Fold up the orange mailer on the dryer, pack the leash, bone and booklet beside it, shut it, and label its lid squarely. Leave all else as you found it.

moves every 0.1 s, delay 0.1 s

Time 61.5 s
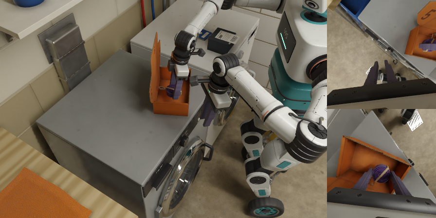C549 R515729468486599498515500401066e569648528 L541703409486599501474496597024e591643346

R500530500
R500522500500500500516
R500512501
hold
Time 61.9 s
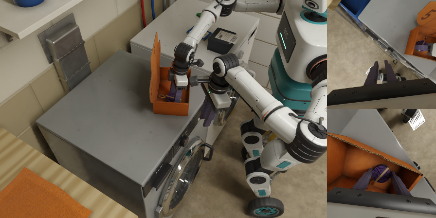C549 R515739468486599498515500401075e569654527 L541703409486599501474495596024e591643346

hold
hold
hold
R500479500
R500457500
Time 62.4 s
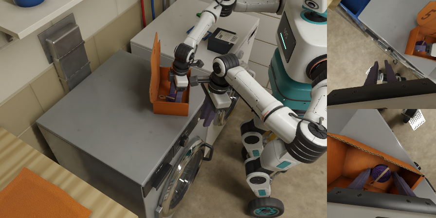C549 R515738468486599498515500401082e569652527 L541703409486599501474495596024e591643346

R500450501
R501454505
R504463521500498500500
R507473539501496499500
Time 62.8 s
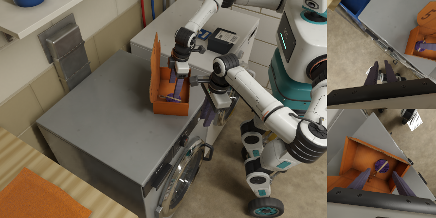C549 R515717470486599498515500401082e570641533 L541703409486599501474495596024e591643346

R509485553502496499500
R510496559502496499493
R510500562502495499500e517494550
R511500562503495499500
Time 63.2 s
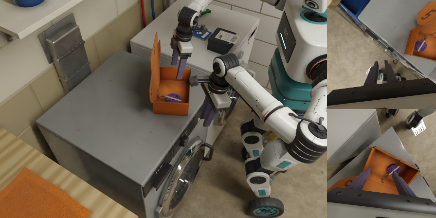C549 R519711494486599499522502402082e576637556 L541703409486599501474495596024e591643345

R511499561503495499500
R511499561503495499496 L500500500
R512500561502496499500
R513501561502496499500
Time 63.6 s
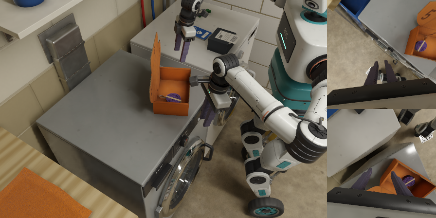C549 R524711521487599502530506405071e588637575 L541703409486599501474495596024e591643346

R515502560503495499500
R517503559503495499496e534504532
R519505559503495499500e535505529
R521505558502496499500e537508527
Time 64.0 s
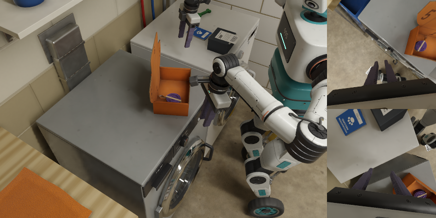C549 R531712548487599504537509407067e603640590 L541703409486599501474495596024e591643346

R522506558502496499500e537511524
R521506558503495499495e538511521
R521506557503495499500e536511517
R522506558503496499500e535511514
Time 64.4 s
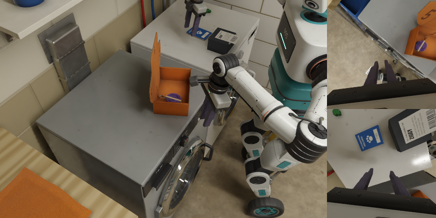C549 R541715574488599506544511411062e621645600 L541703409486599501474495596024e591643346

R522506558502496499500
R521506558502495499496
R521507558503495499500
R521506558503495499500
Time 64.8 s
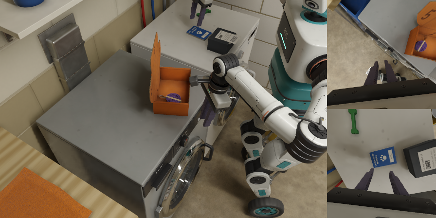C549 R551717600488599508550513414058e635651604 L541703409486599501474495596024e591643346

R522505558503495499500
R522506558503495499496
R521507558503495499500
R521506557503495499500
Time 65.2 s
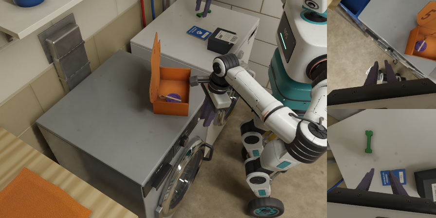C549 R561720626489599511557515419054e643654605 L541703409486599501474495596024e591643346

R522506557502496499500
R520505554502496500500
R511503533502497500500
R503501510502499500497
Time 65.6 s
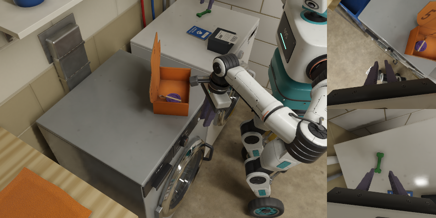C549 R570723650489599512562516423054e643655605 L541703409486599501474495596024e591643346

hold
hold
hold
hold
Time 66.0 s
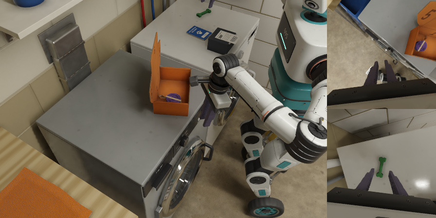C549 R570723651489598513562517424051e643655605 L541703409486599501474495596024e591643346

hold
hold
R498513503500501500500
R496526506500502500500
R496528506500503500500
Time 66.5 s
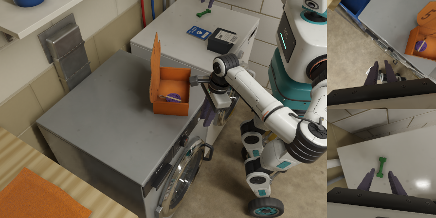C549 R569727652489598514561518423051e641655605 L541703409486599501474495596024e591643346

R498525505e489498499 Le500501500
R498521503500501500500
R498516502
R500510501
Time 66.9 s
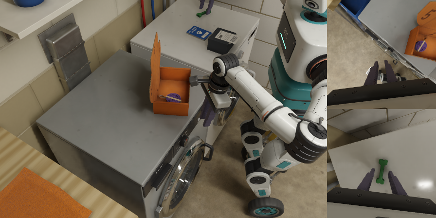C549 R568736653490599514559517421051e638655605 L541703409486599501474495596024e591643346

hold
hold
R500500500500500500460
R500500500500500500460
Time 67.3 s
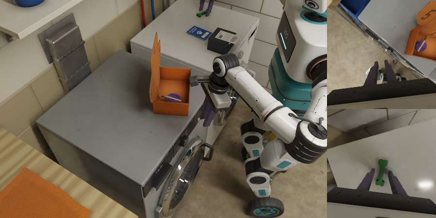C549 R568739654490599514559517421051e637655605 L541703409486599501474495596024e591643346

R500500500500500500460
R500500500500500500460
R500500500500500500480
hold
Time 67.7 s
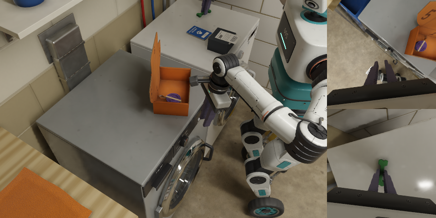C549 R568738653490599514559517421014e637655605 L541703409486599501474495596024e591643346

hold
hold
R499484499500499500500
R498467493500497500500
R493466475500490500500
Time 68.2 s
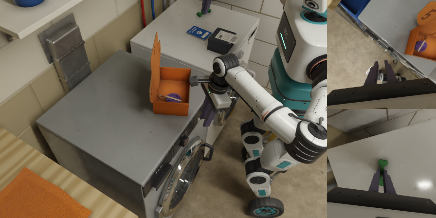C549 R568733653489598514560517422013e639654605 L541703409486599501474496596024e591643346

R486476457500483499500
R481485448499479498500
R480491444499477498500
R480493442499476498500
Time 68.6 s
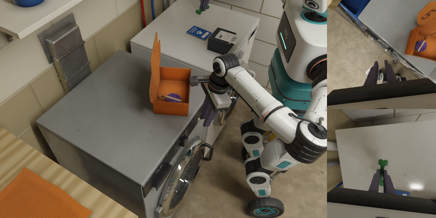C549 R561724634487599511579516441013e642654605 L541703409486599501474496596024e591643346

R480493441498476498500
R479494441498476498500
R479493442499476499500e482491497
R479493442499476499500e479489496
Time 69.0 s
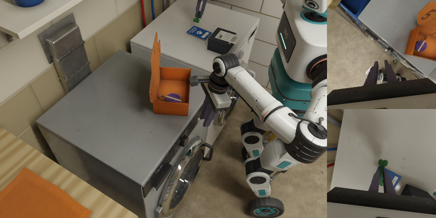C549 R552721608487599505596513474013e635651604 L541703409486599501474496596024e591643346

R479492442498476499500e474489494
R480493443498476498500e471489492
R480493443499476499500e467489489
R480493442499476499500e465488486
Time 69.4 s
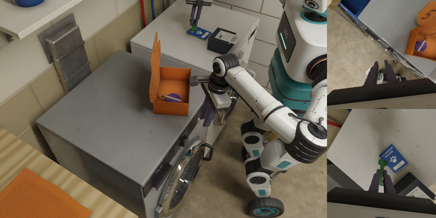C549 R543717582489599499599511510013e621646601 L541703409486599501474496596024e591643346

R480492442499476499500e464488483
R479492443499477499500e463489480
R479493443499477499500e461492476
R480494442499476499500e462493473
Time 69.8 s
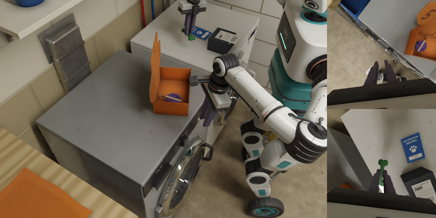C549 R534714556492600495589509545013e604641591 L541703409486599501474496596024e591643346

R481495442498476500500e464496471
R482495441498476501500e468496470
R483497441498477501500
R484498441498477502500
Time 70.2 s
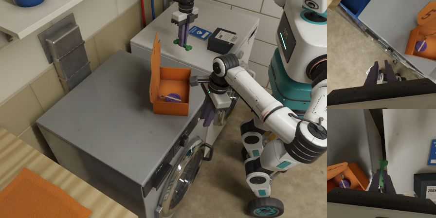C549 R526712530495599491566510575013e588640577 L541703409486599501474496596024e591643346

R485500441498476503500
R485500441497476503500
R486502441497477502500
R487507445498479503500
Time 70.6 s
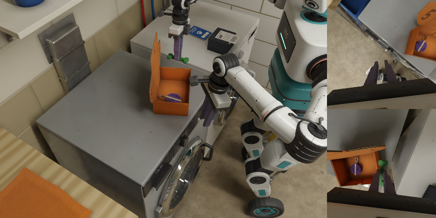C549 R519712503497599486534514593013e577642559 L541703409486599501474496596024e591643346

R488514453498482503500e485509463
R493525472498489502500
R497535491499496501500
R499540500
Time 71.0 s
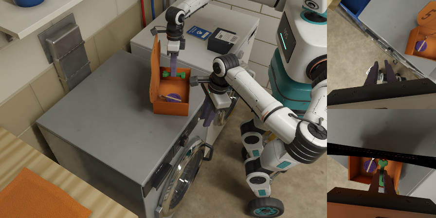C549 R515720486498599483512517598013e572648548 L541703409486599501474496596024e591643346

R500538501
R500531500
R500524500500500500515
R500513501
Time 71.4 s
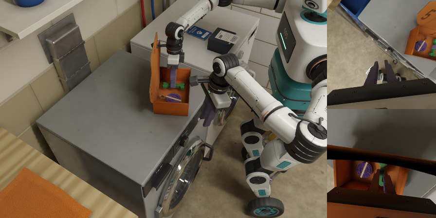C549 R515736486498598483512517598013e571656547 L541703409486599501474495596024e591643346

hold
hold
hold
hold
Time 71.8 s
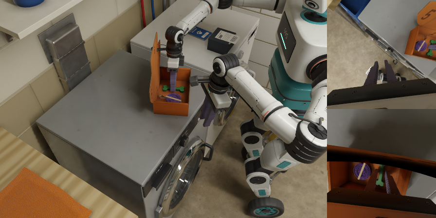C549 R515738486498598483512517598028e571657547 L541703409486599501474495596024e591643346

hold
hold
R500479500
R500459500
R501451501500501500500
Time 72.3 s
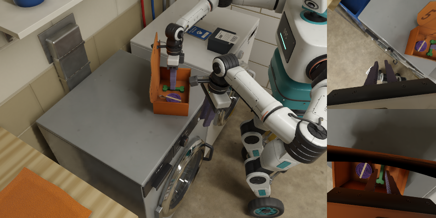C549 R515729487498598483512517598028e571652548 L541703409486599501474495596024e591643346

R502455505500505499507
R504464520501517497500e509476516
R508475536501531495514e513478527
R511487545501539494500
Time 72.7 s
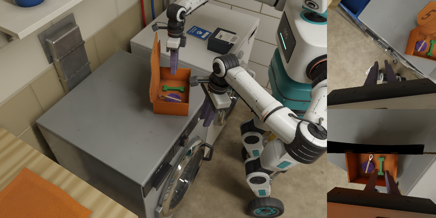C549 R517712495497599484538516591028e575642556 L541703409486599501474495596024e591643346

R512496548501542494521
R512500549501543493500
R512499549500543493508
R512500549501543494500
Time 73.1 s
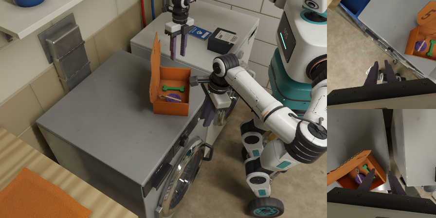C549 R522711517497599487587509549057e584639571 L541703409486599501474495596024e591643346

R513501548501543494507e523492526
R515503548501543494500e523494524
R516503547501543494507
R517505546501543495500
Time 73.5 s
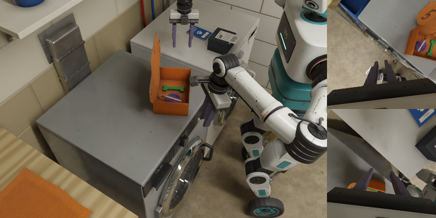C549 R529712538498599490599501484071e595637583 L541703409486599501474495596024e591644346

R518507546502544495508
R520508546502544496500
R521509545502543496507
R521509545502543497500e527502517
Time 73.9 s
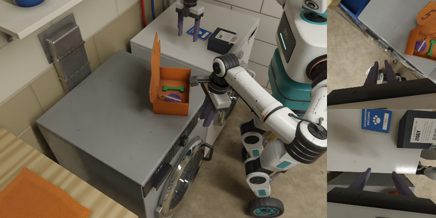C549 R538716559498600493567496426086e607639593 L541703409486599501474495596024e591644346

R520510545501543497507
R520509544501543497500
R521510545502544497508
R521509545502544498500
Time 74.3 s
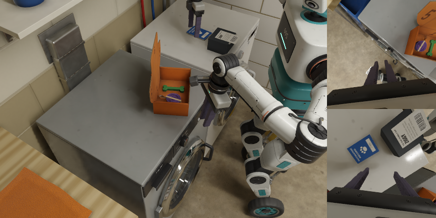C549 R547720579499600496506496400101e620642599 L541703409486599501474495596024e591643346

R521509545502543498507
R521509545503543498500
R519509542503540499500
R512506525502525499500
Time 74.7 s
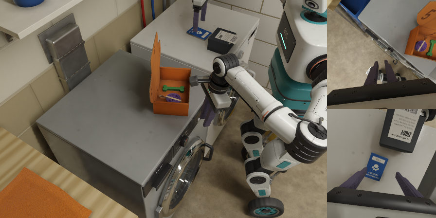C549 R555724596500600499450499413108e628646603 L541703409486599501474495596024e591643346

R504502508
hold
hold
R499513499500500500500
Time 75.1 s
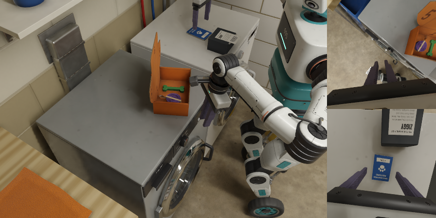C549 R557724601500600500438500422108e631648604 L541703409486599501474495596024e591643346

R498526499
R498529500
R498525500e496509500
R499521500
